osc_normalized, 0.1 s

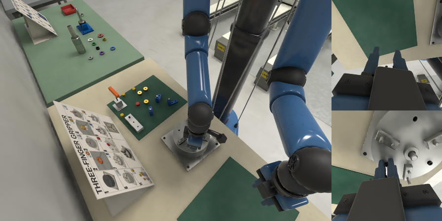R 465 168 93, 0 1 -100, -85 -52 -1, 9. L 490 426 223, 0 0 -100, -48 -88 0, 35. Base. Camera 730 321 763, -37 -44 -82, -72 69 -5

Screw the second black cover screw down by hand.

[0.005, -0.003, -0.001, 0.006, -0.008, -0.325, 0.87, 0.000, 0.000, 0.000, 0.000, 0.000, 0.000, 0.27, 0.000, 0.000, 0.000]
